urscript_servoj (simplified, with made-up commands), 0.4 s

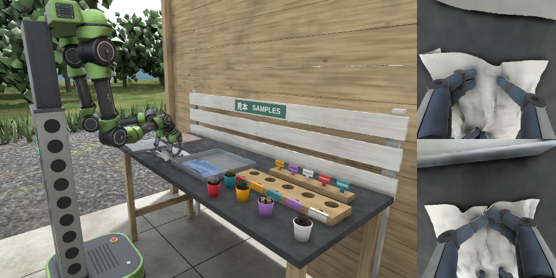R joints -20 0 99 -14 -61 -158, 509 -88 815, 0 0 -100, -100 -1 0, 0, tips 0 -6 141, 12 10 143, -12 11 144. L joints -22 1 99 -15 -62 -156, 509 77 817, 0 0 -100, 100 0 0, 34, tips 0 26 145, 12 -25 146, -12 -25 146. Torso joints 654. Base. Camera -247 -1469 1320, 57 78 -25, 81 -59 -1
right: servoj([-0.3523, -0.0004, 1.7307, -0.2479, -1.0726, -2.7511])
right: rq_move(255)
right: set_thumb([0.000, -0.006, 0.141])
right: set_index([0.012, 0.010, 0.143])
right: set_middle([-0.012, 0.011, 0.144])
left: servoj([-0.3800, 0.0095, 1.7247, -0.2698, -1.0837, -2.7152])
left: rq_move(187)
left: set_thumb([0.000, 0.026, 0.145])
left: set_index([0.012, -0.025, 0.146])
left: set_middle([-0.012, -0.025, 0.146])
set_torso([0.654])
set_base([0.000, 0.000, 0.0000])

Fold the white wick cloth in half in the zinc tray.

right: servoj([-0.3497, 0.0000, 1.7235, -0.2461, -1.0683, -2.7518])
right: rq_move(249)
right: set_thumb([0.000, -0.009, 0.144])
right: set_index([0.012, 0.011, 0.145])
right: set_middle([-0.012, 0.011, 0.146])
left: servoj([-0.3801, 0.0104, 1.7151, -0.2699, -1.0807, -2.7135])
left: rq_move(154)
left: set_thumb([0.000, 0.031, 0.146])
left: set_index([0.012, -0.036, 0.148])
left: set_middle([-0.012, -0.035, 0.148])
